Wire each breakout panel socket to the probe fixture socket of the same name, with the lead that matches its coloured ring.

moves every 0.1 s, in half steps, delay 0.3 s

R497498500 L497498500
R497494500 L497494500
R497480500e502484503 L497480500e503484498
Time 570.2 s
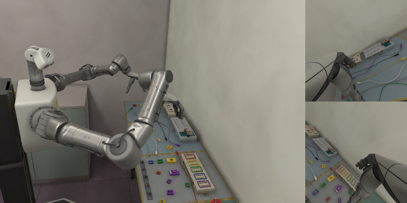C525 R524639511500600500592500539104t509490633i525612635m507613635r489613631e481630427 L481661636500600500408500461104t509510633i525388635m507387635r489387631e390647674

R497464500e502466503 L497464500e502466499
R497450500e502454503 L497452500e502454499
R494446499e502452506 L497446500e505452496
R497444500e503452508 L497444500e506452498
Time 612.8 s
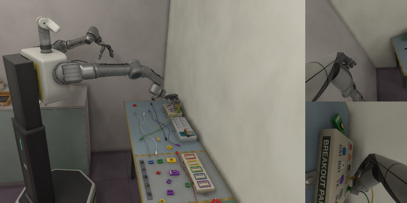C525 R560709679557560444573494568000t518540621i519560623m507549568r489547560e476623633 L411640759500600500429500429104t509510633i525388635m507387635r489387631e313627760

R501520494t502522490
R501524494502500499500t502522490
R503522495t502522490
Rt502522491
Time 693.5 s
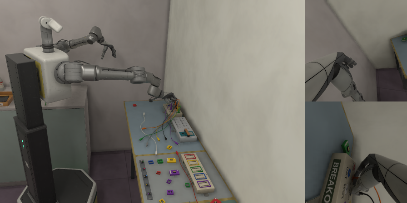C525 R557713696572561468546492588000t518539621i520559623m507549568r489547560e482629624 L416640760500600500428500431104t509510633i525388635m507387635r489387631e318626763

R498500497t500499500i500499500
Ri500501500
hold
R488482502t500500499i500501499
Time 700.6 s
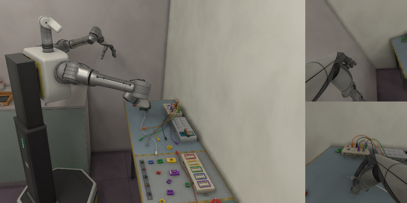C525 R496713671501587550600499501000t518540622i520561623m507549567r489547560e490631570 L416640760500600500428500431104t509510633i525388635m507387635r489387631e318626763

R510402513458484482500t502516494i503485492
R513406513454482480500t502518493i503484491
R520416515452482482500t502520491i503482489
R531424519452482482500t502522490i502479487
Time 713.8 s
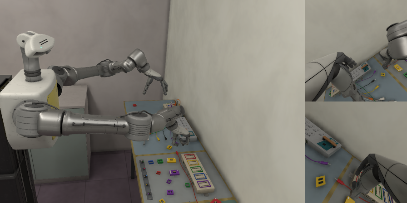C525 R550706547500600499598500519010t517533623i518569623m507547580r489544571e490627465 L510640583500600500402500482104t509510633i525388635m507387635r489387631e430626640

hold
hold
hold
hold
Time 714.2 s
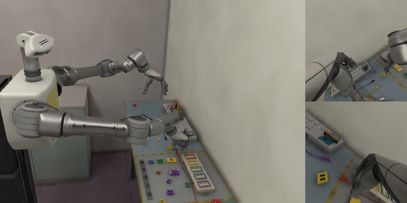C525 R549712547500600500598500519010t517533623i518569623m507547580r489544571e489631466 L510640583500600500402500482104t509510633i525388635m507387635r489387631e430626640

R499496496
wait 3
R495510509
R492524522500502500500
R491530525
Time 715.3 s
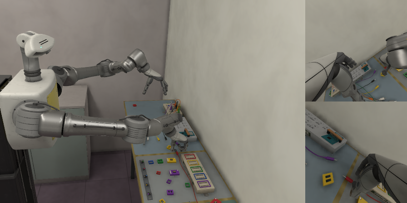C525 R549718551500600500598500518010t517533623i518569623m507547580r489544571e487634471 L510640584500600500402500482104t509510633i525388635m507387635r489387631e430626640

R498508497t501502500i500499500
R496504498t501506500i500495500
hold
Rt501506500i500495500
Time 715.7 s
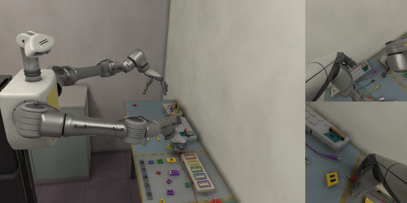C525 R548722553500600500598500518009t517533623i518569623m507547580r489544571e486637475 L510640583500600500402500482104t509510633i525388635m507387635r489387631e431626640

Rt501506500i501495500
Rt501506500i501495500
Rt500504498i500496498
Rt501513494i502488493m500500497r500500498
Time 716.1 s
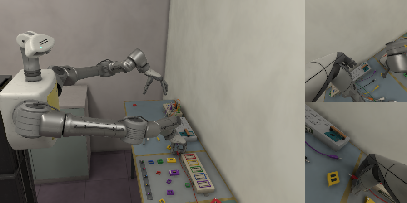C525 R548722553500600500598500518000t518539623i519564624m507547580r489544571e485638475 L510640583500600500402500482104t509510633i525388635m507387635r489387631e431626640

Rt502521489i504480487r500500497
Rt503523489i505478487m500500496r500500497
Rt502523489m500500497r500500497
Rt502523489m500500497r500500497
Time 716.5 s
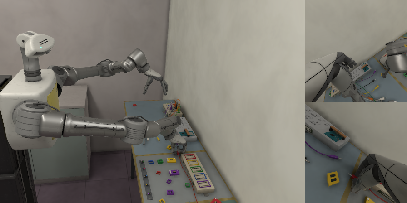C525 R548722553500600500598500518000t518542622i519562623m507547578r489544570e485638475 L510640583500600500402500482104t509510633i525388635m507387635r489387631e430626640

R498494497t503523489m500500497r500500497
R497476502t503523488m500500497r500501497
R496460508t503523488m500500497r500501497
R492474519t503523488m500500497r500501497
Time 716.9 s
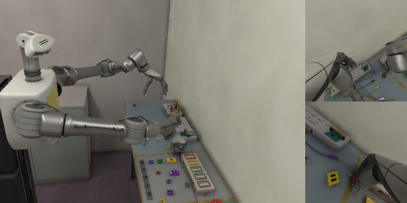C525 R548722553500600500598500518000t518542622i519562623m507547574r489544566e485638475 L510640583500600500402500482104t509510633i525388635m507387635r489387631e430626640

R490500529t503523488m500500497
R490516523t503523488m500501497r500501498
R496518508t503523488
R499516498t503523489m500501499r500501499
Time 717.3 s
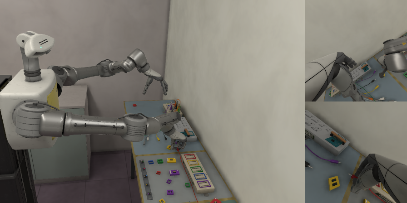C525 R547718557500600500598500518000t518542622i519562623m507547570r489545562e485636479 L510640583500600500402500482104t509510633i525388635m507387635r489387631e430626640

R498510497t502518492i503484491
R496504495t500506498i501494498
Rt500499500i499500500r500499500
Ri498500500
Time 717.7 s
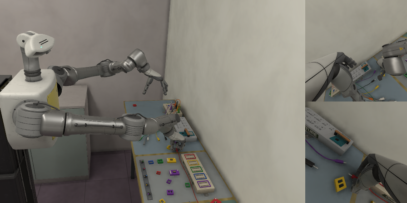C525 R547722559500600500598500518000t518542622i519562623m507548568r489546560e483638481 L510640583500600500402500482104t509510633i525388635m507387635r489387631e431626640

Rt500499499i499501499
hold
Rt500497500i499503499
Rt499493500i499506500m500499504r500499503
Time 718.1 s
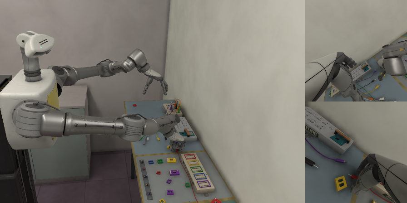C525 R547722559500600500598500518000t518540622i519564624m507548568r489545560e483639482 L510640583500600500402500482104t509510633i525388635m507387635r489387631e431626640

Rm500498507r500499506
Ri499502500m500498508r500500507
Rm500500507r500499506
Ri500499500m500501505r500499505
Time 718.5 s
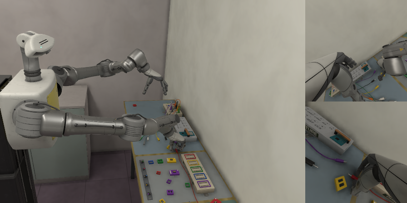C525 R547722558500600500598500518008t517534622i518569623m507547572r489544564e483639482 L510640583500600500402500482104t509510633i525388635m507387635r489387631e431626640

R498494497m500500502
R498476494507500502500m500500502
R498460491518500504500
R501464482531500506500
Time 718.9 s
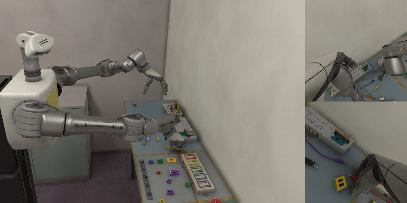C525 R547722558500600500598500518009t517533622i518569623m507547579r489543570e483639482 L510640583500600500402500482104t509510633i525388635m507387635r489387631e431626640

R501476476542500508500
R502488470547500508500e511540402
R502494470549500510500
R502500470545500508500
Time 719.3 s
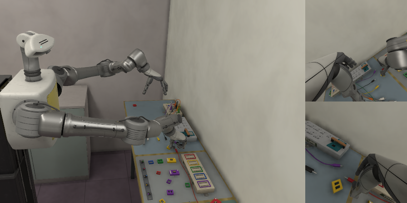C525 R547716557497599516598500518009t517533622i518569623m507547580r489543571e487636472 L510640583500600500402500482104t509510633i525388635m507387635r489387631e431626640

R502502473539500507500
R501504476533500507500
R501504476527500504500
R500502484517500502500
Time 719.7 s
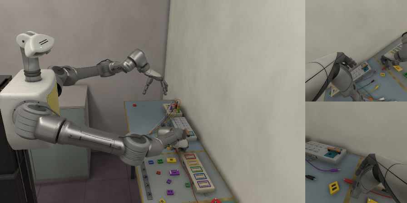C525 R548715553492588547598500518009t517532622i518569623m507547580r489543571e488644452 L510640583500600500402500482104t509510633i525388635m507387635r489387631e430626640

hold
hold
hold
hold
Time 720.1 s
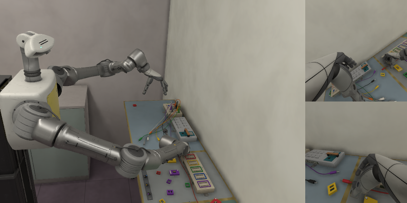C525 R549715550489579561598500518009t517532622i518569623m507547580r489543571e486652443 L510640583500600500402500482104t509510633i525388635m507387635r489387631e430626640

Rr500500501
R493498498
hold
hold
hold
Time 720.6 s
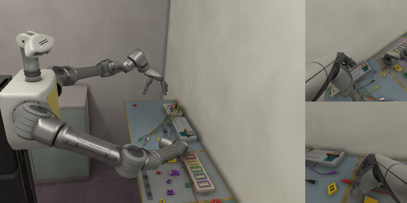C525 R549715550489579561598500518009t517532622i518569623m507547580r489543571e486652443 L510640583500600500402500482104t509510633i525388635m507387635r489387631e430626640

R494506515500498500500
R494514531500496500500
R491522537498494501500
R490532539500494503500r500501500
R491534527501496502500
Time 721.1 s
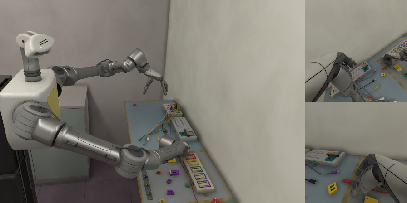C525 R549716551489579561598500518009t517532622i518569623m507547580r489543572e485652444 L510640583500600500402500482104t509510633i525388635m507387635r489387631e430626640

R494528515
R494512502
R493508495
R493506495
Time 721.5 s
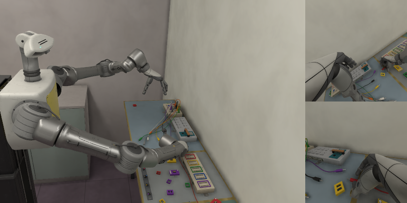C525 R548721559486580559597500522009t517532622i518569623m507547580r489544571e483656453 L510640584500600500402500482104t509510633i525388635m507387635r489387631e430626640

hold
hold
Rt500501501
Rt500504501i500496501
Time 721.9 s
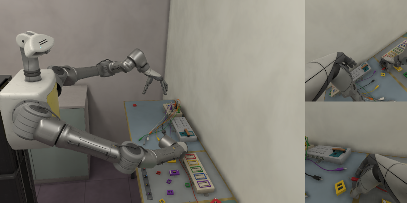C525 R548723560487580559597499523009t517533622i518569623m507547580r489544572e483658455 L510640583500600500402500482104t509510633i525388635m507387635r489387631e430626640

hold
Rt501505500i501495500
Rt501505500i501494500
Rt501505500
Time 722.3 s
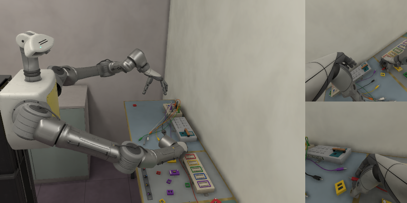C525 R548722560487580559597499523006t517534622i518567624m507547580r489544572e483658455 L510640583500600500402500482104t509510633i525388635m507387635r489387631e431626640

Rt501505500i501495500
Rt500504498i500495497r500500499
Rt501513494i502487492m500500497r500500497
Rt502521490i504479487r500500497
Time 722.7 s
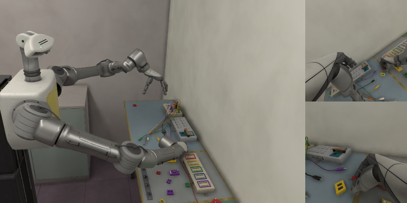C525 R548723560487580559597499523000t518539623i519562624m507547580r489544572e483658455 L510640583500600500402500482104t509510633i525388635m507387635r489387631e431626640

R495500494t502523490i504479487m500500496r500500497
R495494494t502523490m500500497r500500497
R495486494t502522490i504479487m500500497r500500497
R496474495t502522490m500500497r500501497
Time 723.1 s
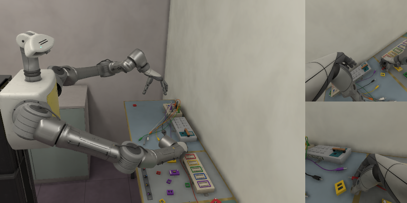C525 R548723560487580559597499523000t518540622i519560623m507547577r489544569e483658455 L510640584500600500402500482104t509510633i525388635m507387635r489387631e431626640

R496466495t502522490m500500497r500501497
R498464497t501518492i503483490m500500497r500501497
R496468498t501512495i502488494m500500497r500501497
R496480498t500510496i501491495m500500497r500501497
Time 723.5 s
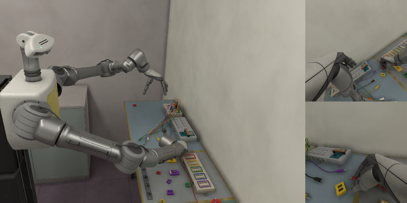C525 R548719559486579560597500522000t518540622i519561623m507547573r489545565e484656454 L510640583500600500402500482104t509510633i525388635m507387635r489387631e431626640

Rt501510496m500501497
Rt501510496
hold
R495492494t501510497m500501499
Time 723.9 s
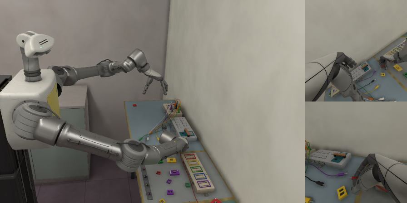C525 R548715559486579560598500522000t518540622i519561623m507547569r489546561e485652452 L510640583500600500402500482104t509510633i525388635m507387635r489387631e430626640

R497470480502502499500t501510497
R501444463503504495500t501510496
R505422448505508491500t501511495i502489495
R506410439508510488500t501514494i502487493
R505402435510512487500t501516493i503485492e499474419
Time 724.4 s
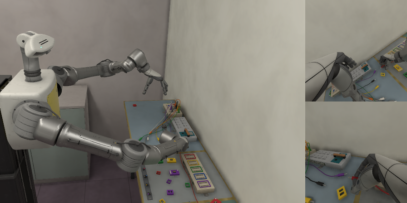C525 R548712558487579560598500522000t518540622i519561623m507549567r489546560e486650449 L510640584500600500402500482104t509510633i525388635m507387635r489387631e430626640

R502404435512512486500t502518492i504483490e491492421
R503406433512514483500t502520491i504481489e486498424
R505408432514516482500t502523489i504479487e481504428
R507410431514518479500t502523489e478508433
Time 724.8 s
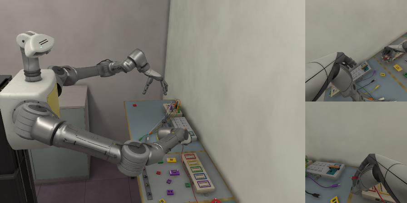C525 R550694546499576565599490514000t518540622i519561623m507549567r489546560e488642432 L510640583500600500402500482104t509510633i525388635m507387635r489387631e430626640

R507412431515520478500t502522489i504479487
R505416429515520478500t502522490
R506420427515520478500t502522490
R507426431515518478500t502522489
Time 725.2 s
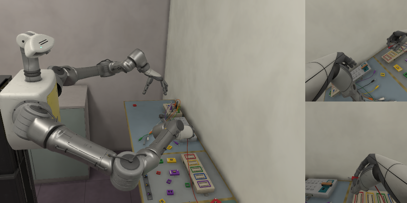C525 R553671529521566572596473498000t518541622i520561623m507549567r489546560e482643412 L510640583500600500402500482104t509510633i525388635m507387635r489387631e430626640

R506432439514516479500t502522489e454592488
R503432439515516478500t502522489e429676536
R508432423517520476500t502522489e412704585
R512432412517522476500t502522489e418668609
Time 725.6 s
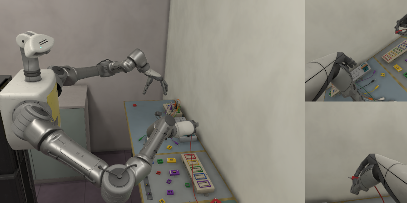C525 R555655516538555574590460483000t518540622i520561623m507549567r489546560e477646403 L510640583500600500402500482104t509510633i525388635m507387635r489387631e430626640

R510434410518524478500t502522489e436614607
R508434414517522479500t502522489e459570586
R510430416515520478500t502522489e477540567
R509426419514518479500t502522489e493518549
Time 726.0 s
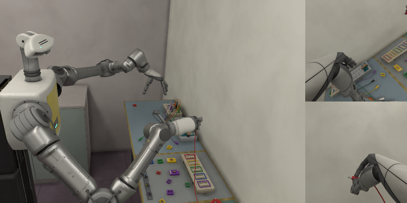C525 R557639501555539573580449467000t518540622i520561623m507549567r489546560e462681416 L510640583500600500402500482104t509510633i525388635m507387635r489387631e430626640

R509422421514518482500t502522489e506502533
R505420429512516483500t502522489e517490522
R503418436510514484500t502522489e525482516
R501420450508510488500t502522489e528476516
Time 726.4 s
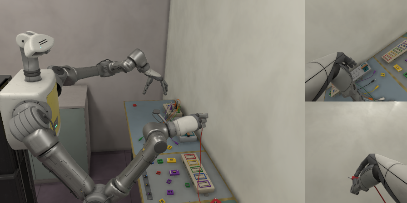C525 R560620480572520567564442449000t518540622i520561623m507549567r489546560e457690430 L510640583500600500402500482104t509510633i525388635m507387635r489387631e431626640

R498426466507508492500t502520491i503481489e531474519
R487440477t502522489i504479487e524480517
R472454487t501517493i502484491r500501499e513488510
R461462490t501511496i501489495e508492504
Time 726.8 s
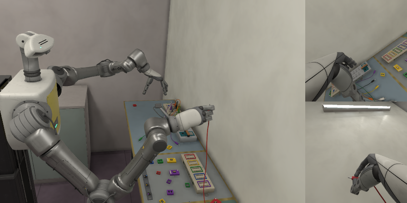C525 R561605468578509562554440441000t518540622i520561623m507549567r489546560e461687431 L510640583500600500402500482104t509510633i525388635m507387635r489387631e431626640

R458464492t501510497i500491496
R460466491t501510497
R461466493t501510496
R461464493
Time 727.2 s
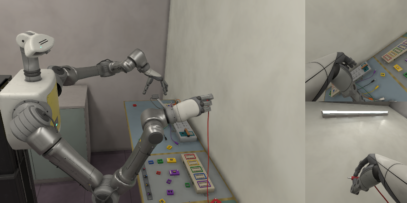C525 R557594464579507560552440439000t518540622i522560623m507549567r489547560e465683433 L510640583500600500402500482104t509510633i525388635m507387635r489387631e430626640

R460464491
R460464491
R458464492e514484502
R458464492
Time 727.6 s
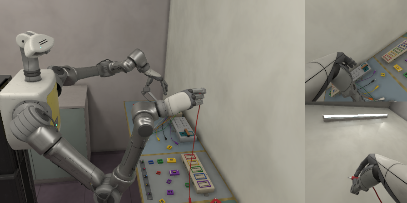C525 R548587463579507560552440439000t518540622i520561624m507549567r489547559e467680432 L510640583500600500402500482104t509510633i525388635m507387635r489387631e430626640

R461466493
R471474492
R485486497
hold
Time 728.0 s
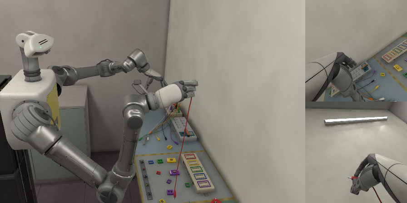C525 R539578461580507560552440439000t518540622i520561624m507549567r489547559e471675431 L510640583500600500402500482104t509510633i525388635m507387635r489387631e430626640

hold
hold
hold
hold
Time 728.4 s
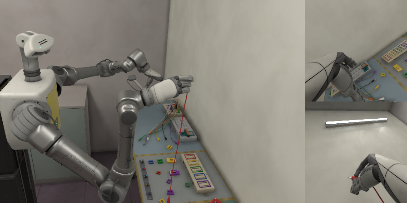C525 R536576461579507560552440439000t518540622i520561624m507549567r489547559e472674430 L510640583500600500402500482104t509510633i525388635m507387635r489387631e430626640

hold
hold
hold
B501503502
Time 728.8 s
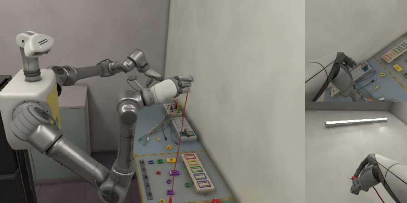C525 R536576461579507560552440439000t518540622i520561624m507549567r489547559e472674430 L510640583500600500402500482104t509510633i525388635m507387635r489387631e430626640

B502510507
B504519514
R496496511499500498500 B506527521
R496496514 B508536528
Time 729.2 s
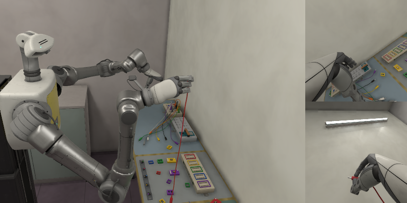C525 R537576461579507561552440439000t518540622i520561624m507549567r489547559e472674431 L510640584500600500402500482104t509510633i525388635m507387635r489387631e430626640

B509544534
B510550538
B510555543
B511560547
